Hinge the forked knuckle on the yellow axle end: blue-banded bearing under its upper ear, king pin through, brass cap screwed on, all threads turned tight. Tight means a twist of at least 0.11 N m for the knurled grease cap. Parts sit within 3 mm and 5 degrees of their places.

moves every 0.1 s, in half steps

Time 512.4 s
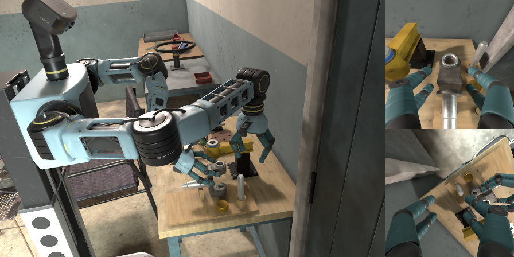C528 R536620434500600500411500546053t519466631i519535631m481534631r481466631e477574385 L506650455581557511513500401063t519540631i519460631m481460631r481540631e460575512

L504502502
hold
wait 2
Lt500495500i500505500m500505500r500495500
hold
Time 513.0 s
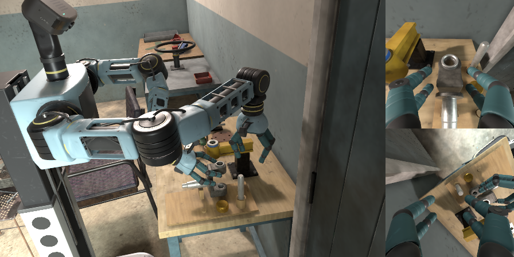C528 R536620434500600500411500546053t519466631i519535631m481534631r481466631e477574385 L507651455581557510513500401062t519539631i519461631m481461631r481539631e460575512

Lt500495500i500505500m500505500
Lt500495500i500505500m500505500r500495500
Lt500495500i500505500m500505500r500495500
Lt500495500i500505500m500505500r500495500
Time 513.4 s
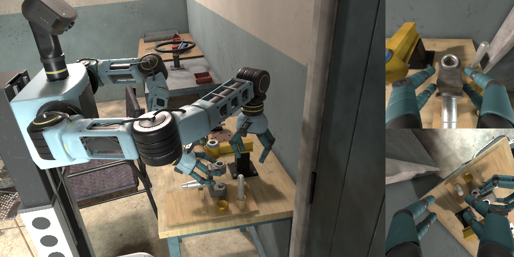C528 R536620434500600500411500546053t519466631i519535631m481534631r481466631e477574385 L507651455581557510513500401049t519532631i519467631m481467631r481533631e460575512

L498500502t500495500i500505500m500505500r500495500
Lt500495500i500505500m500505500r500494500
Lt500495500i500505500m500505500r500494500
Lt500495500i500505500m500505500r500494500
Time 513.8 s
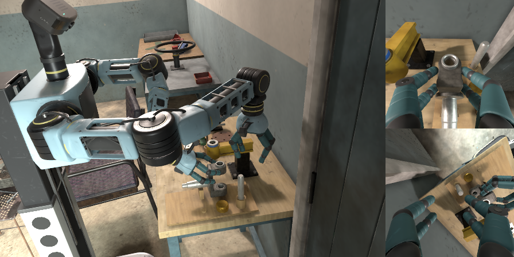C528 R536620434500600500411500546053t519466631i519535631m481534631r481466631e477574385 L507651455581557510513500401039t519527631i519472631m481472631r481528632e460575512

L498498502t500499500i500505500m500502500r500499500
Lt500499500i500501500r500498500
Lt500489496i500516495m500517495r500483494
Lt500479492i500530488m500531488r500468487
Lt500473488i500539480m500540480r500459479
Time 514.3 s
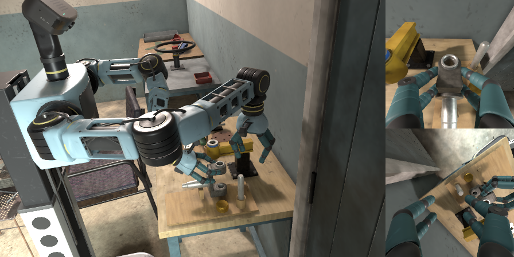C528 R536620434500600500411500546053t519466631i519535631m481534631r481466631e477574385 L507651455581557510513500401032t519524631i519476631m481474631r481525631e460575512

Lr500461480
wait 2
R493506507t500511500i500489500m500490500r500510500 L496488502
R489516513t500503500i500495500m500495500r500505500 L496476502
R484532523t500503500i500496500m500496500 L496456502
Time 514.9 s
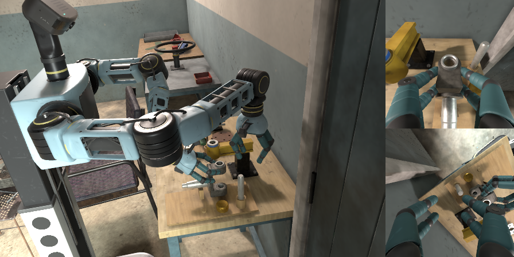C528 R536622434500600500411500546041t519472631i519529631m481529631r481471631e477574385 L507650455581558510513500401031t519523630i519476631m481475631r481524631e460575513

R477544530t500504500i500495500m500495500r500505500 L496440502
R473552538t500505499i500493499m500493499r500506499 L488432505
R473552538t500504500i500496500m500496500r500504500e505518510 L481438512
R477542532t500504499i500494498m500493498r500506499e505514510 L468452525500498500500
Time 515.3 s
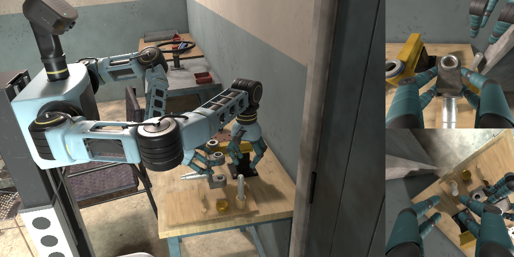C528 R532631440500600500411500546033t519475631i519524631m481524631r481476630e478578386 L506641456582557510513500401031t518523630i519476631m481475631r481524631e460569516

R484530523t500499500i500500501m500499500r500499500e503510510 L457470539
R489516513t500500501m500501500r500499500 L443484554500496500500
Ri500502501r500498501 L437490563500496500500
Rt500501500 L438494571500494500500
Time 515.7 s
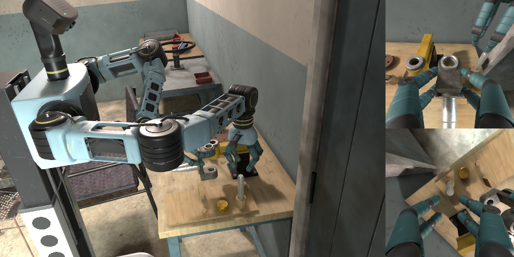C528 R531635443500600500411500546032t519476631i519524631m481523631r481476631e478579387 L498638464581557511514499401031t518523630i519476631m481475631r481524631e459565522

L446496576
L458496577
L466496573
L475496560
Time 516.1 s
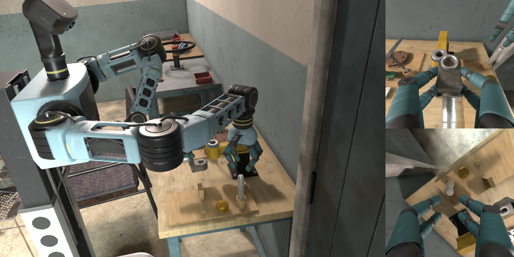C528 R531635443500600500411500546031t519477631i519524631m481523631r481476631e478579387 L491638478581557512515499401031t518523630i519476631m481475631r481524631e458562532

L482496543
L488494523
hold
hold
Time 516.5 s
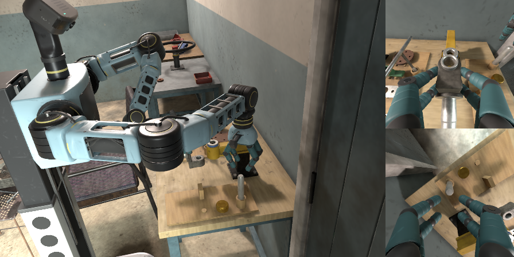C528 R531635443500600500411500546031t519477631i519524631m481523631r481476631e478579387 L489638483581557512516499401031t518523630i519476631m481475631r481524631e457562536

hold
Lt500476490m500539480
L496492500500500502500
R496500502 L498492500
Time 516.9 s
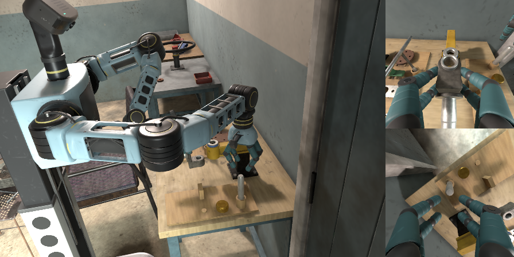C528 R531635443500600500411500546031t519477631i519524631m481523631r481476631e478579387 L489638483581557513516499401031t518523630i519476631m481475631r481524631e457562536

L502494500500498504500
R496502500 L504496500500498506500
R496502500 L506496500
R496504500 L506494500500500504500
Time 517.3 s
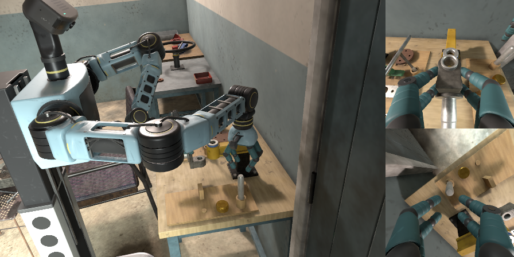C528 R531636443500600500411500546031t519477631i519524631m481523631r481476631e478579387 L491639483579559513517500401031t518523630i519476631m481475631r481524631e457562537

R496504500500500498500 L506494500500500504500
R496506500 L506494498500500504500
R496508498 L506492500
R496510498 L506492500
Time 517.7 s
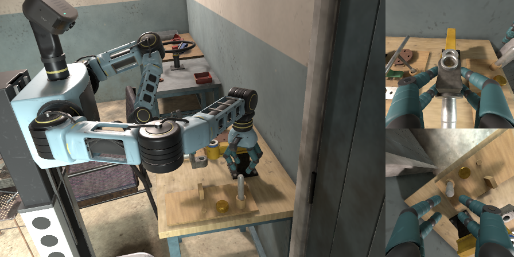C528 R531637443500600500411500546031t519477631i519524631m481523631r481476631e478580387 L493639483578561514517500401031t518523630i519476631m481475631r481524631e457561537

R496510500 L508492503
R496510500 L508492503500500502500
R496510500 L508492503
R496510500 L508492503
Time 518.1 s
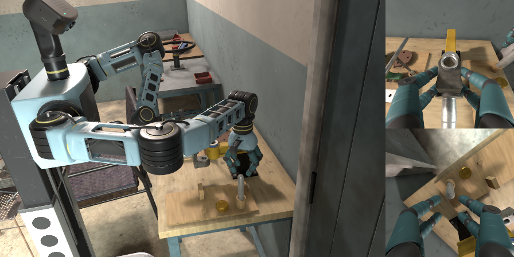C528 R531639443500600500411500546031t519477631i519524631m481523631r481476631e478581387 L495639484578561514517500401031t518523630i519476631m481475631r481524631e457561538

R494510500 L508492501
R494510500 L508492501
R496510500 L508492503
R496510500 L508492503
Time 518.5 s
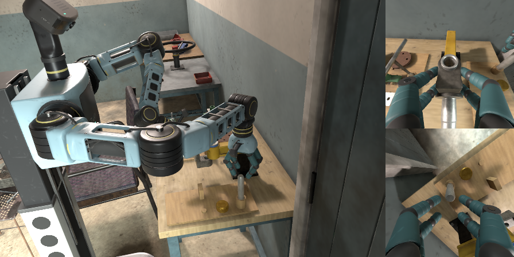C528 R531642442500600500411500546031t519477631i519524631m481523631r481476631e478582387 L497639484578561514517500401031t518523630i519476631m481475631r481524631e457561539

R496510502 L508492503
R496510502 L508492503
R496510500 L508492503
R496508500 L508492503
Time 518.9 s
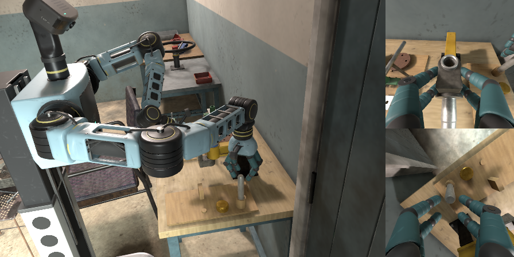C528 R531644443500600500411500546031t519477631i519524631m481523631r481476631e478583387 L500639484578561514517500401031t518523630i519476631m481475631r481524631e457561539

R496506500 L508492503
R496504500 L508492503e498498496
R496504500 L508492501e498496496
L506492500e498496496
